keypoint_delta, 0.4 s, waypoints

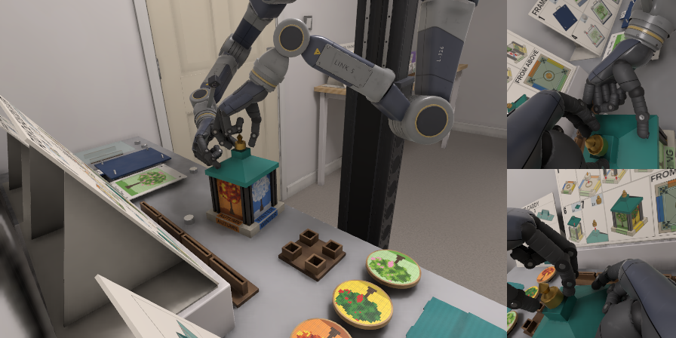R -73 278 668, 70 47 -54, -61 0 -79, 54, tips 18 0 124, 16 94 125, 7 44 72, -10 41 64, -21 39 58. L -44 233 646, 0 100 1, 100 0 -5, 34, tips 15 -22 124, 23 -71 125, 6 -71 125, -10 -40 65, -21 -40 59. Base. Camera 1204, -3 42 91, 100 6 0

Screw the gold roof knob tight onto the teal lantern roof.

R500501500497501496502502504t497501500i499499500m500500501r500500501l501500500 L499500501492500537507500462t500500500i500500500m500500500r500500501l501501501 B500500500
